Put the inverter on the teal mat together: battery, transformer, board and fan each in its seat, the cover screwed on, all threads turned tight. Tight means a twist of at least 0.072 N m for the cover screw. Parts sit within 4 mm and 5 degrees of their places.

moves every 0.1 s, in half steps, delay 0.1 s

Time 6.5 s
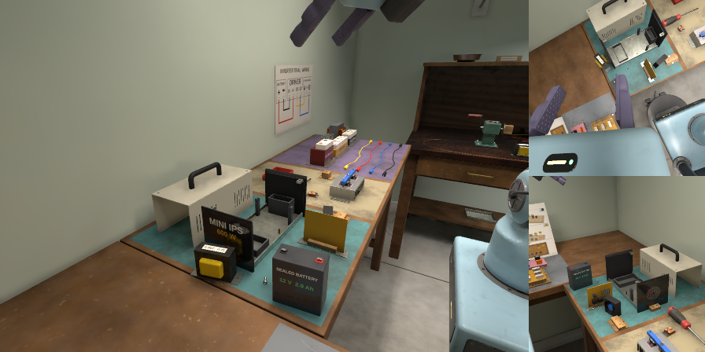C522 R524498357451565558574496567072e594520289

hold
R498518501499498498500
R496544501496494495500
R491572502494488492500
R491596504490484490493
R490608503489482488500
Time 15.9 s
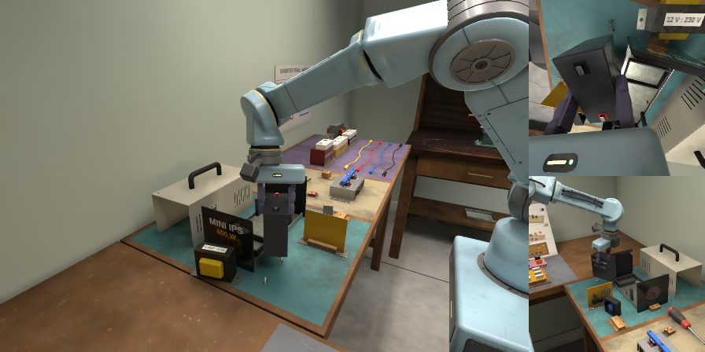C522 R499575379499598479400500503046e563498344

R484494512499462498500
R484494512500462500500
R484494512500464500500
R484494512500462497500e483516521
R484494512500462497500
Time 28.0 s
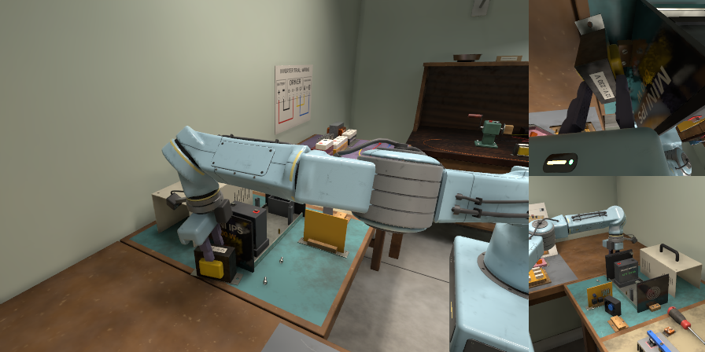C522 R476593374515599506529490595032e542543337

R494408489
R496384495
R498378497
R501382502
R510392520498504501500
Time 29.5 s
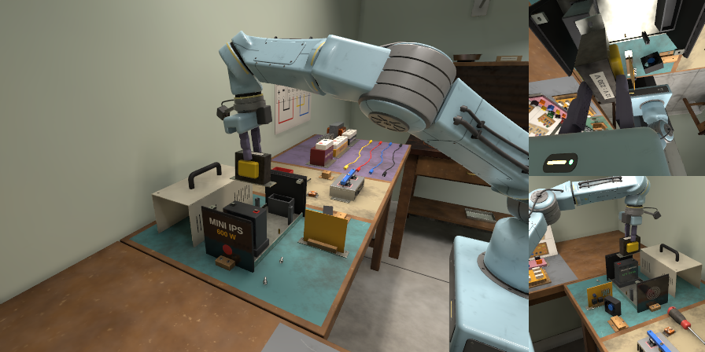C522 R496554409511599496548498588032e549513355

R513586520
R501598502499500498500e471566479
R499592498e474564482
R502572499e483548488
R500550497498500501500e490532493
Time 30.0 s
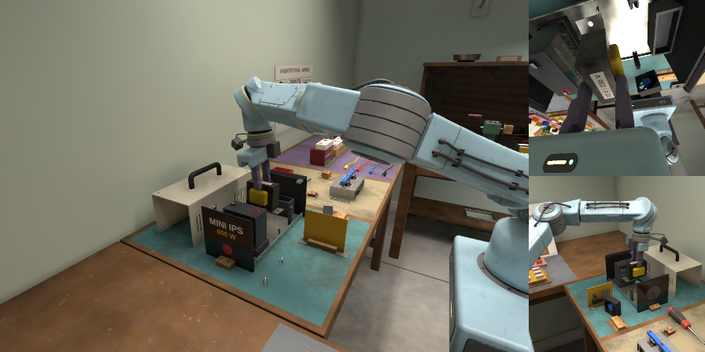C522 R500578416511599495552499586032e542527353

R500522497e494514499
Re498502501
R502492499
hold
R500494500
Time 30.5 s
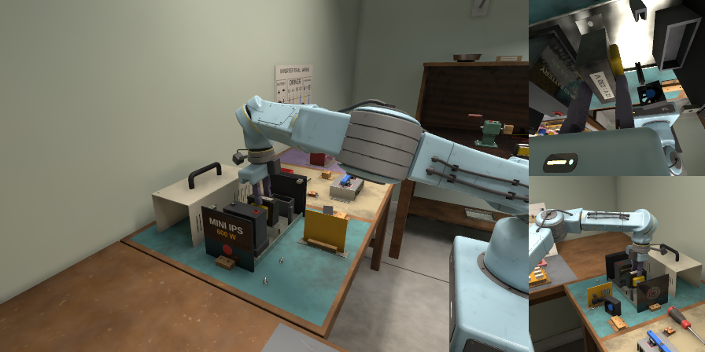C522 R501585416511599495552499586032e541532351

hold
R500494500502500499500
R500496500508500494500
R499500498508498491500
R499506498
R501506502502500499500
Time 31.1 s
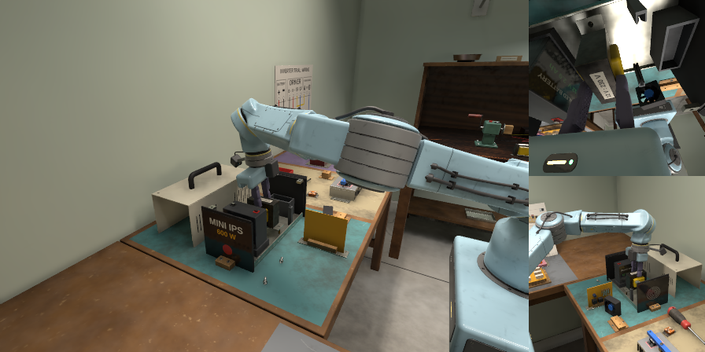C522 R500587416515599500551492586032e540535350

R501508502
R500510497
R502512499
R502506499
hold
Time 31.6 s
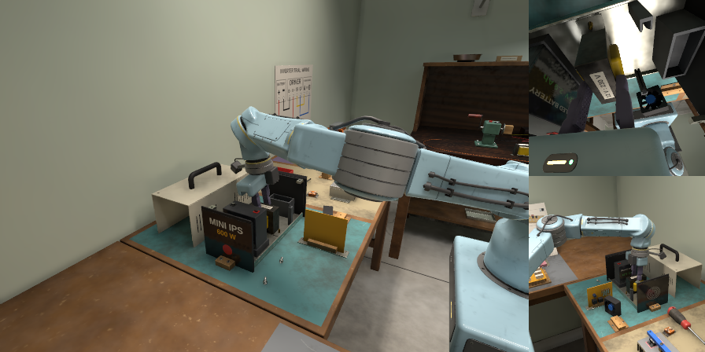C522 R501591416516599500551492586032e539538349

hold
R500504500500500500511
hold
hold
hold
R500500500
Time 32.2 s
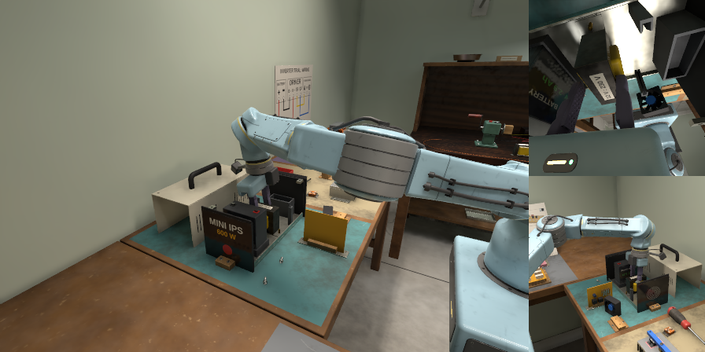C522 R501591416515599500551492586043e539538349

R501496502
R504488505
R505470504501500502500
R509454496501500504500
R528454481504500515500
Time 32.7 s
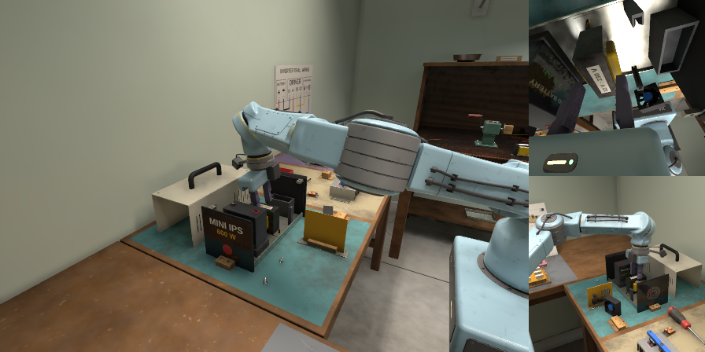C522 R501587417514599501551492586043e540536349

R549464468509500526500
R561482458511500532500
R569494458511500534476
R573500457512500536500
R575500453513500538500
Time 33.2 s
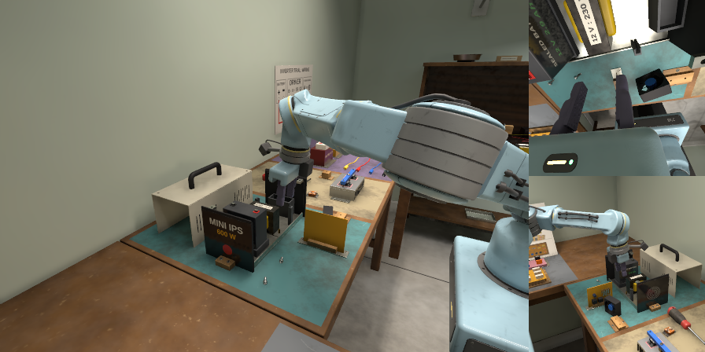C522 R516581407488599509552499585036e549528329

R572500456512500536500
R565500460510502533500
R550502470507502525500
R534500479506500518500
R519500488504500509500
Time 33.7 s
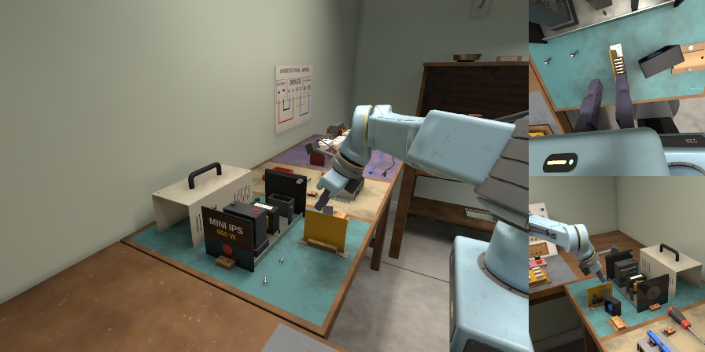C522 R533580397459589518552506585019e563528308

hold
hold
hold
R500520500
R499540498
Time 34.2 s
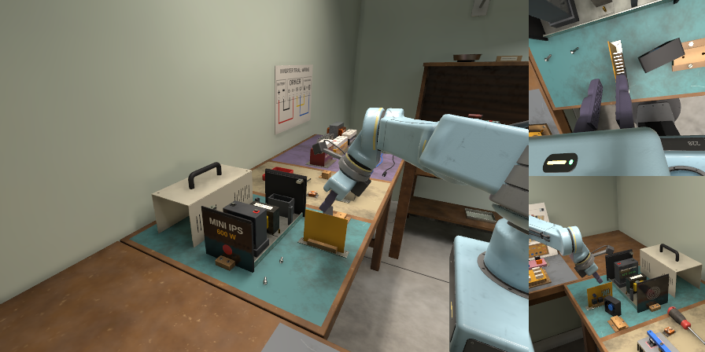C522 R534581396457588520551506586019e566529306

R498540497e488534497
R496528495498498501500e489530496
R496514495e496514498
hold
hold
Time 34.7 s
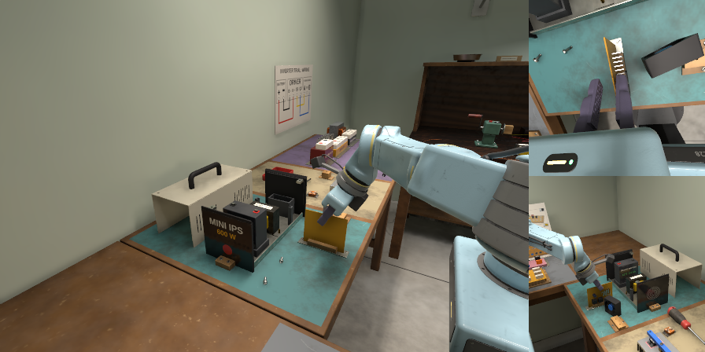C522 R534588395456588519551507586019e563536305

R500498500500500500481
hold
R500500500
hold
hold
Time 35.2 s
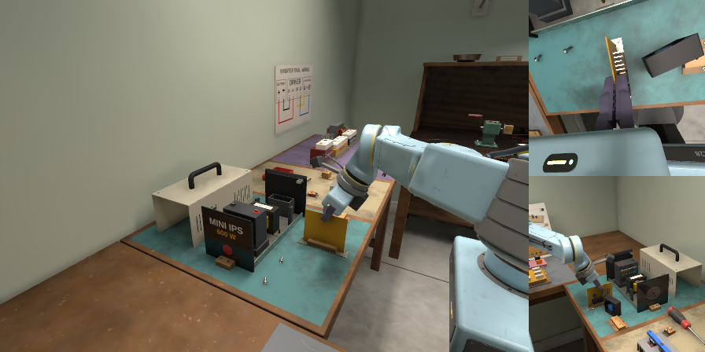C522 R534588395456588519551507586001e563536305

hold
hold
hold
R500476500
R498450501
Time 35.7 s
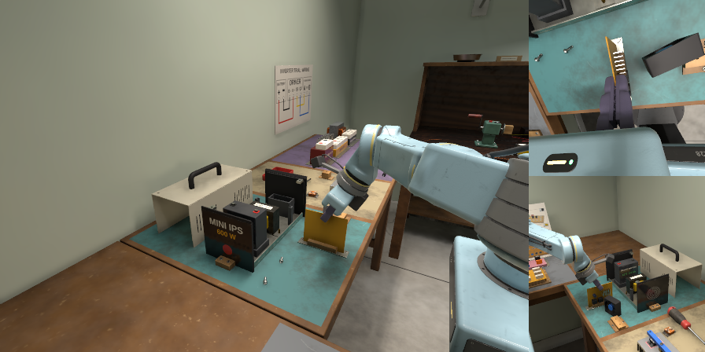C522 R534588395456588519551507586000e563536305

R490428513
R475426527502500499500
R455448547503502498500
R439474562503500498500
R429494572504500499500
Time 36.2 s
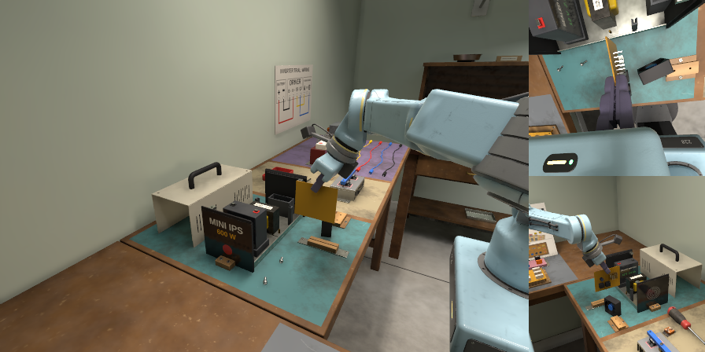C522 R526572402458588520551505586000e563525311

R429498572504500499500e441526565
R431500568506500498500
R436500564
R449502552503500500500
R463500538503500500500
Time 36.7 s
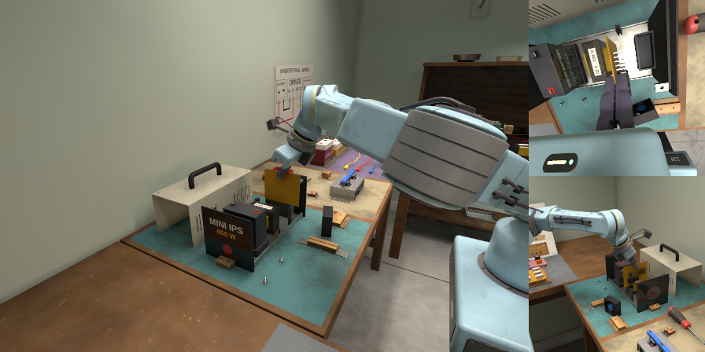C522 R508571421460588523552501586000e549529329

R482500519
R494500505
hold
R500500500
R500502500
R500508500
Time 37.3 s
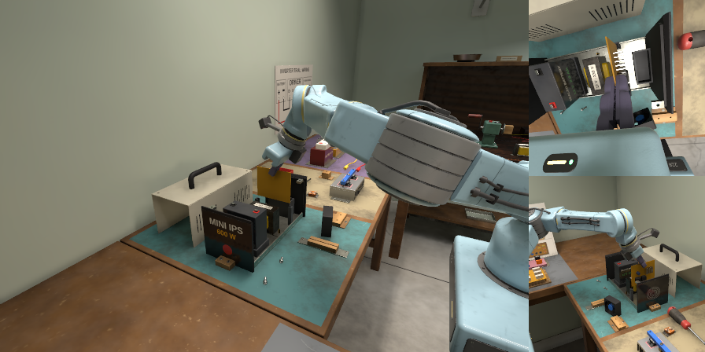C522 R504572424460588524551500586000e546531334

R499514498
R500518500
R500522500
R500532500
R500544500
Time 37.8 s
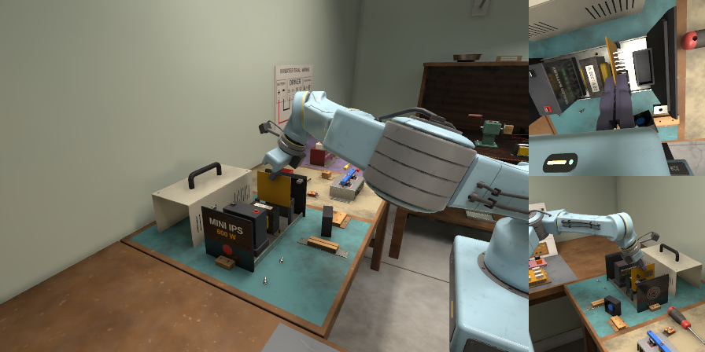C522 R504576424459588524551500586000e546534334

R500546500e490536497
R500538500e492534499
R499532498
R500524500
R500512500
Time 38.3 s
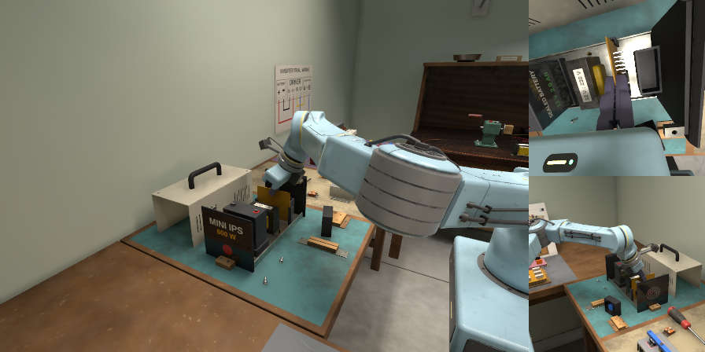C522 R504586424460588524551500586000e543542333

hold
R500502500
hold
R500502500500500500510
R500502500500500500508
hold
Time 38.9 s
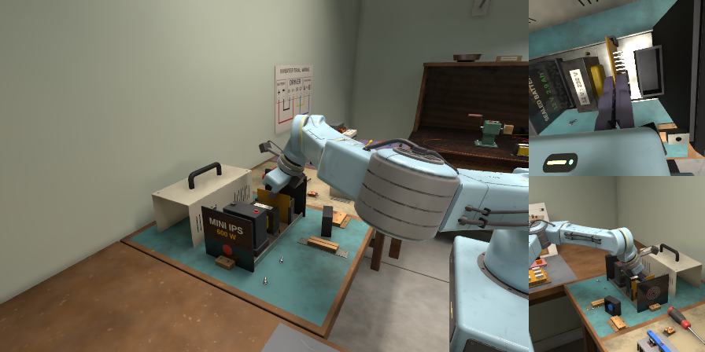C522 R504588424460588524551500586007e543543333

hold
hold
R501498502
R502490506
R504470505
R507448500499498498540
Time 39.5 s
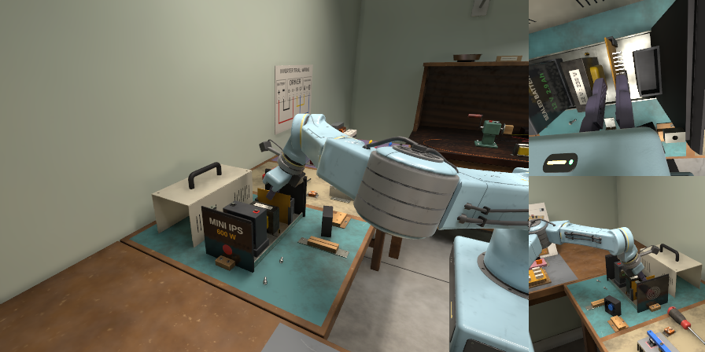C522 R505586425460588524551500586014e543542333

R529434495497492492540
R555436493495486486540
R582458488493482480540
R599484485490476477538e533422510
R608502486491474474500
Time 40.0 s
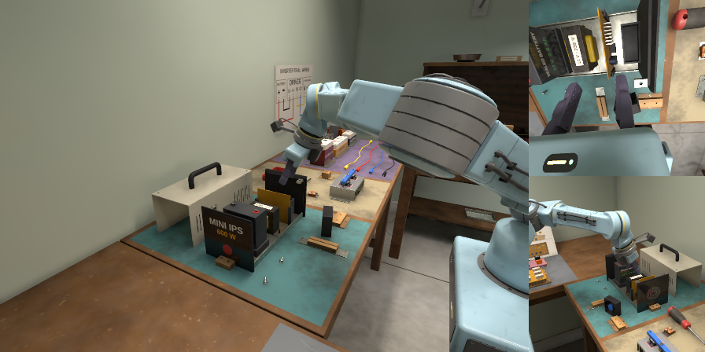C522 R518572423467593516541499591055e550523335

R606514487491476474500
R584540489491480479500
R561564491492486483500
R532568496497492490500
R513554498
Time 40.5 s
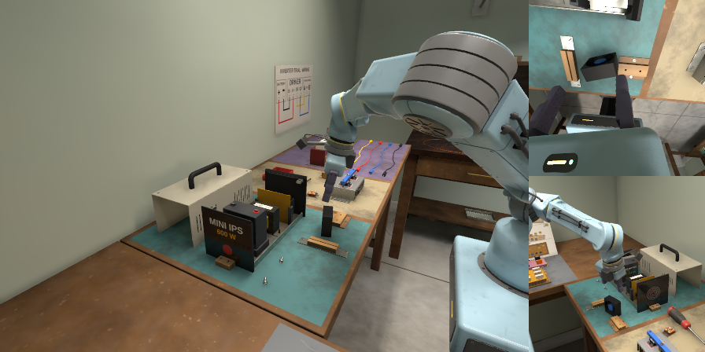C522 R540582420482598504524500597072e554512339

R503528500
R500508500
hold
hold
R500520500
R500540497
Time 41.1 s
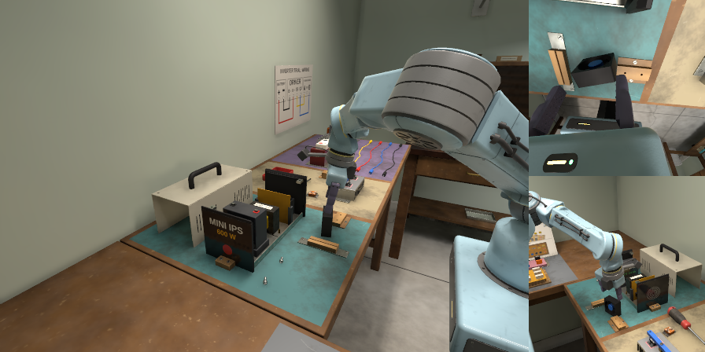C522 R541588420483598505523499597072e552516339

R498540494
R500526493
R501514494
hold
hold
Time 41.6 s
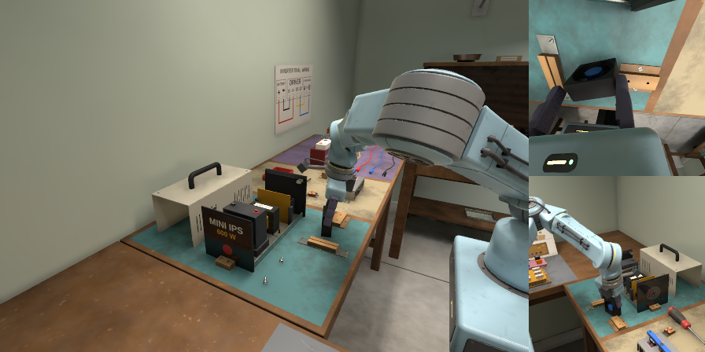C522 R541595419483598505523499597072e549521339

R500500500497500500460
R500500500497500500460
R500500500500500500460
R500500500503500500460
R500500500500500500490
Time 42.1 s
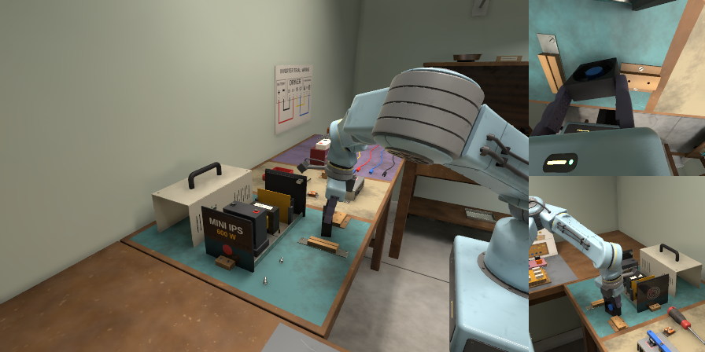C522 R541595419483599504523500597059e549520339

R500500500500500500490
R498500501500500500490
hold
hold
hold
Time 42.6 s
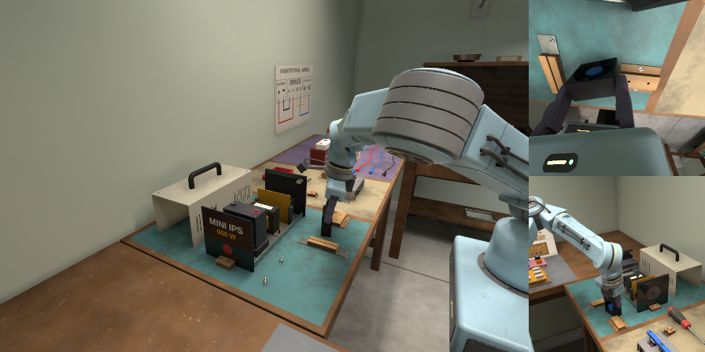C522 R541595419483599504523500597059e549521339

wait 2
R500472500
R500440500e522466493
R502414499
R500400500500502500500
R497398502500508500500
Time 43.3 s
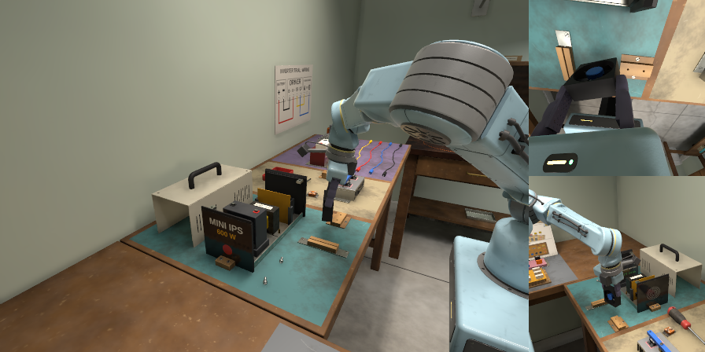C522 R541581419483599504523500597059e553514338

R492410503500516500500
R486440505500526500500
R483474508500534500500
R482494509502538499500
R483498508500538500500
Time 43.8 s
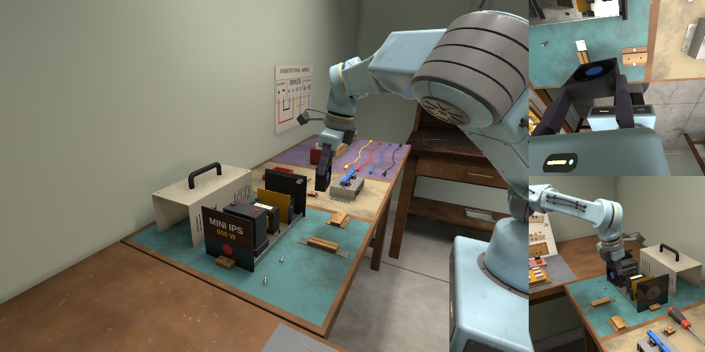C522 R538564420485599508544500590059e558508336

R483500508500538500500
R482500509500536500500
R482500506500536500500
R483500508500538500500
R483502508500538500500
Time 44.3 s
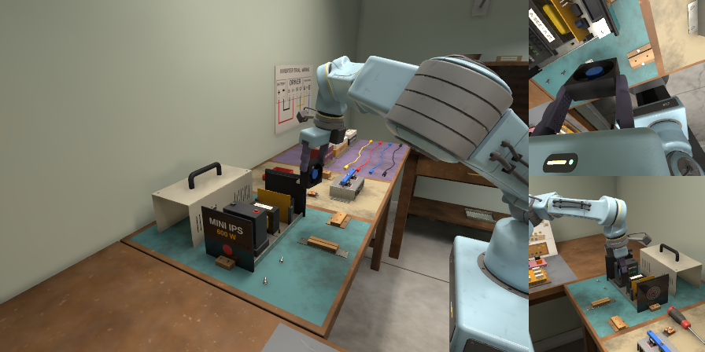C522 R533564422488599513573500569059e552518335

R483502508500536500500
R484500505500538500500
R483500508500538500500
R483500508500536500500
R483500508500536500500
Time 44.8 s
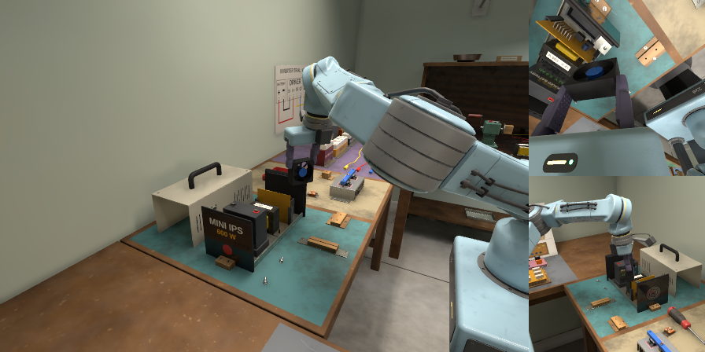C522 R528564424494599516592500538059e546528337

R485500507500536500500
R483500508500538500500
R482500506500538500500
R484500505500536500500
R485500507500536500500
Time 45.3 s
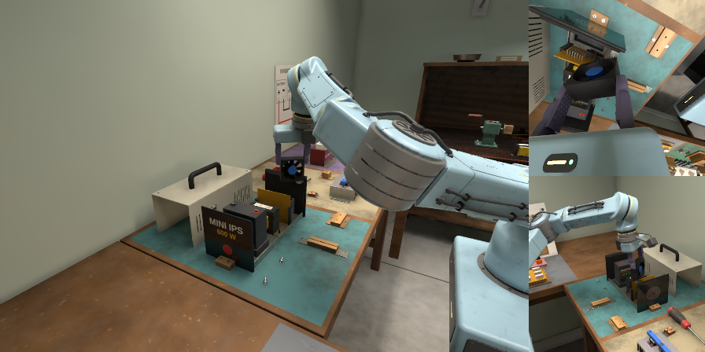C522 R524565426500599517600499504059e542536341

R484500505500536500500
R482500506500538500500
R483500508500538500500e483538528
R483504508501538502500e482550529
R482514506500536500500e485544527
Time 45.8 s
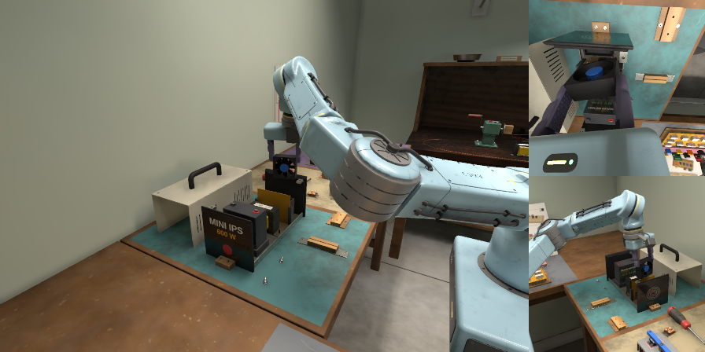C522 R520565428506598516595499469059e539543346

R485536504500532500500e489548516
R491560504500526500500
R494568502500514500500
R498554501
R500530500
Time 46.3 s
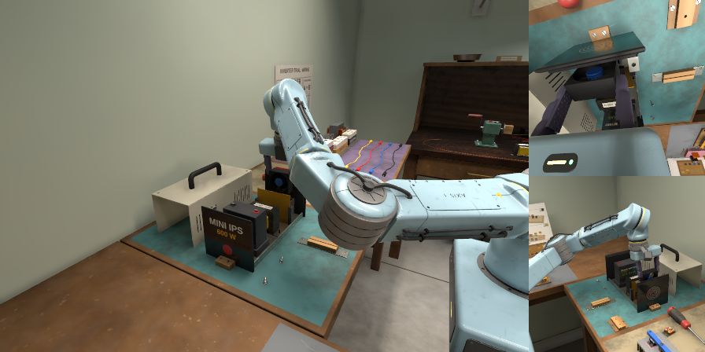C522 R517577429509598515586499449059e535558351

R500510500500500500500
hold
hold
R502504503
R505510506
R505514506
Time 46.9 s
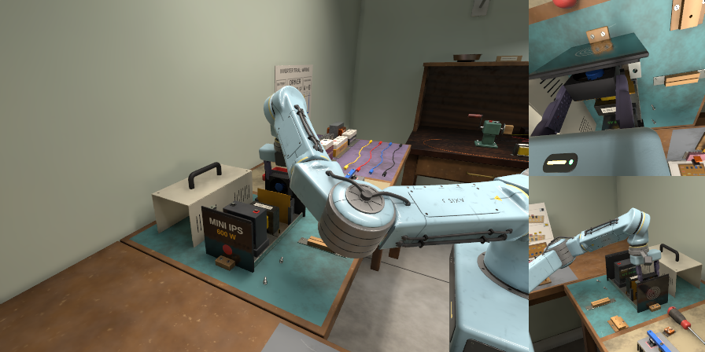C522 R517580429509598515586500449059e535562351

R502516503
R500518500
R498518501
R500520500
R500520500
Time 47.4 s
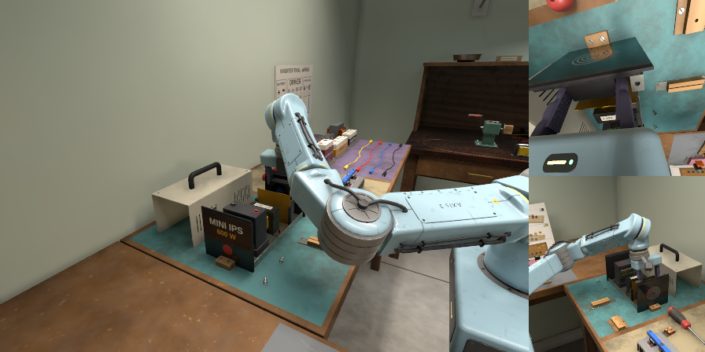C522 R517585430509598515586500449059e535566351

hold
hold
R500504500
hold
R500504500499500498513
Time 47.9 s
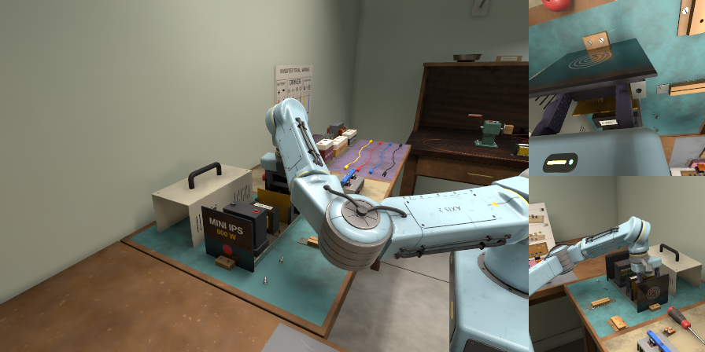C522 R517587430509598515586500449059e535568351

hold
hold
R500500500500500500500
hold
R502496499
R502488499
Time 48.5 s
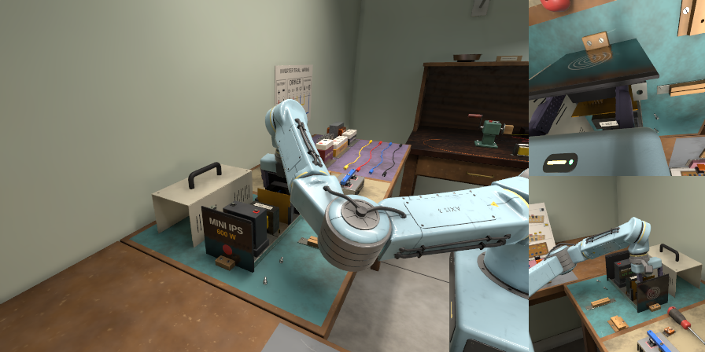C522 R517587430509598515586500449072e535568351

R498468494502498499500
R491450492503492498500
R481450495506476495500
R472460499510460490500
R468476501513450488500
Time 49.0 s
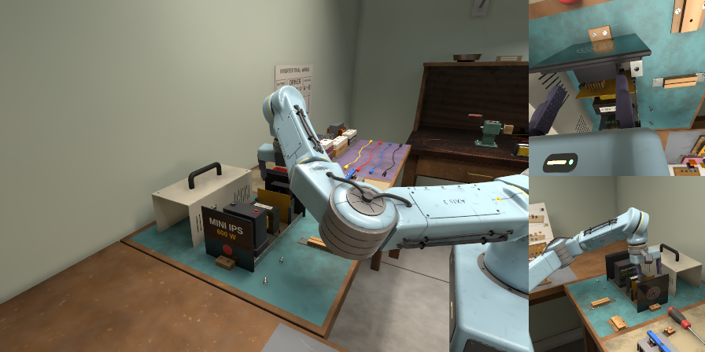C522 R515578429510598518590499456072e536561350

R467486503515448486460
R467492503515448486500
R467492503515448486500
R468492504513448488500
R465492504513448488500
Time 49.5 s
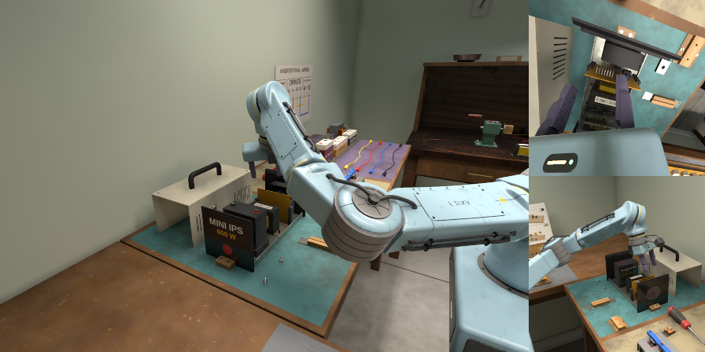C522 R507574429509593535599490502048e536561347

R465492504515448486500
R464492502515446486500
R465492504515448486500e503512490
R465492504515448486500
R464492502513448488500
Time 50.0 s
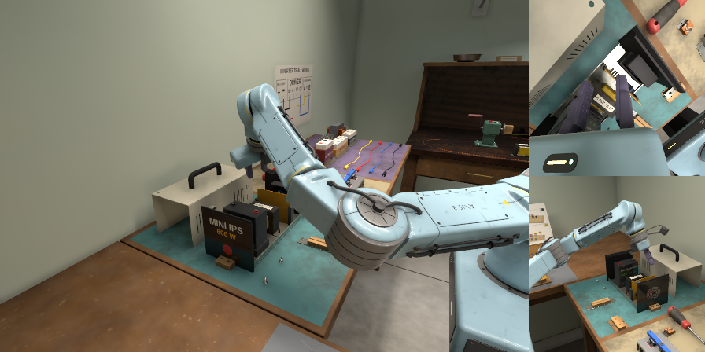C522 R497572430499587549584474547032e537563344

R466490501513448488500
R466490501513448488500e502502493
R463492501515448486500
R463494501515448486500
R464492499513448488500
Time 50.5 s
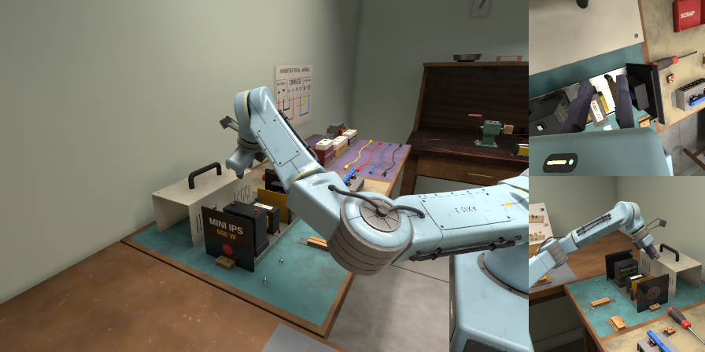C522 R487569431484581556548457576032e537563342

R464492499513448488500
R463492501513448488500e500488503
R464492499513448488500e499492506
R464492499515446486500e499482506
R463492498516448488500e501478504
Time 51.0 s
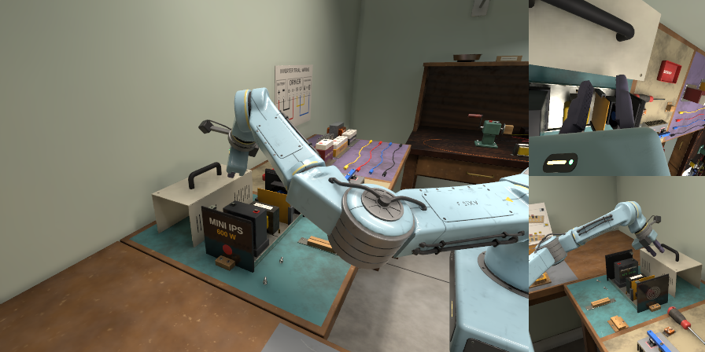C522 R477567430466577554501443582032e538559342

R463492498513448488500e500476510
R466494498513448488500e496476518
R465492497515446486500
R466492495515448486500
R468494497513450488500
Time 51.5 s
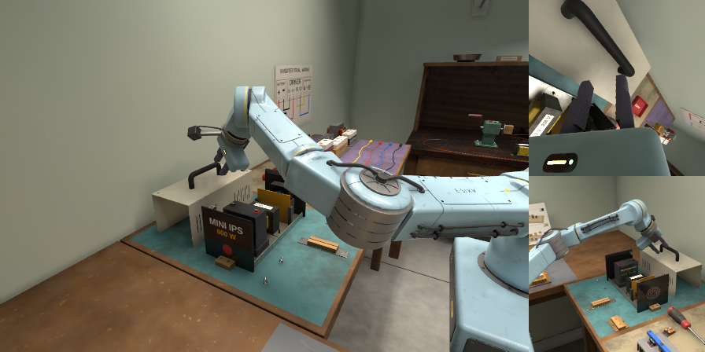C522 R467565430451576543456436563032e537553345

R474494499510460490500
R479496499507470492500e499488521
R489498498505484496500
hold
hold
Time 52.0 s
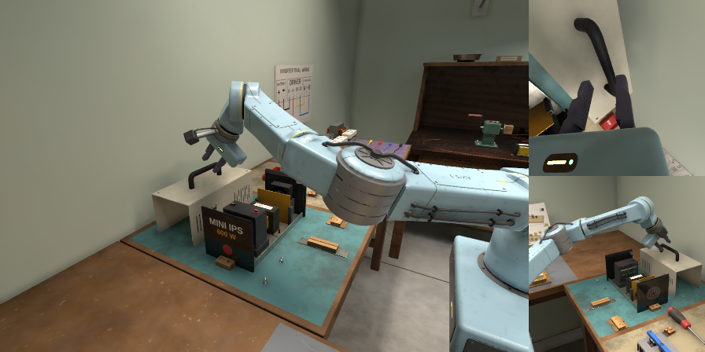C522 R461564429445577533434436539032e537548351

hold
R489518508
R479536516
R479538516
R488528507
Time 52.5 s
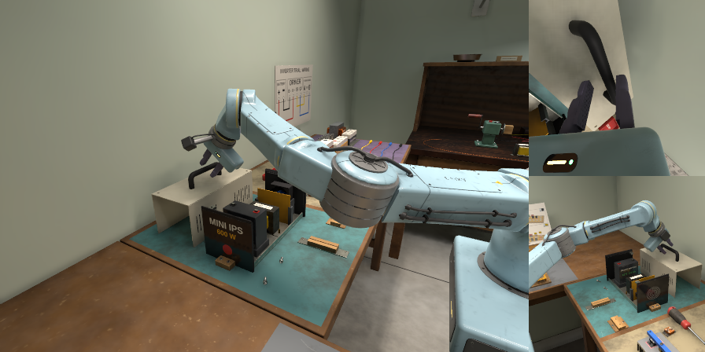C522 R458569432445577533434436539032e536550353

R497514502
hold
hold
R500500500500500500468
hold
hold
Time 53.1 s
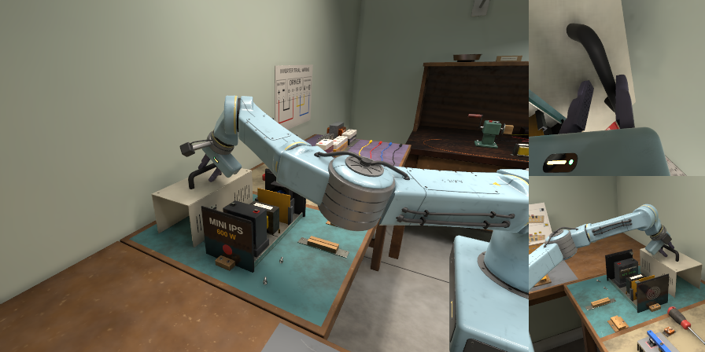C522 R457572432445577533434436539032e535552354

hold
hold
hold
hold
hold
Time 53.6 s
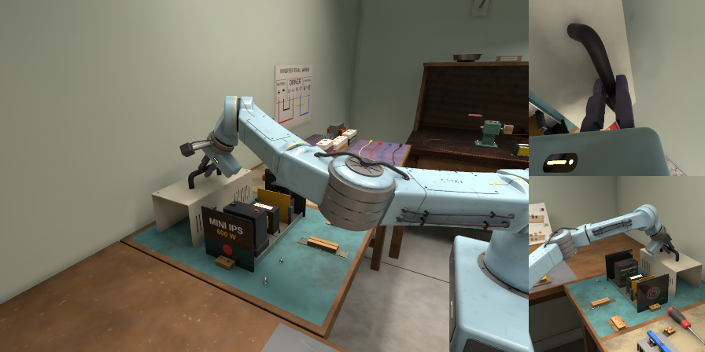C522 R457572432445577533434436539013e535552354

R500472500
R500444500e501468514
R500412500e506452518
R502398499e507440525
R502388499e510434530
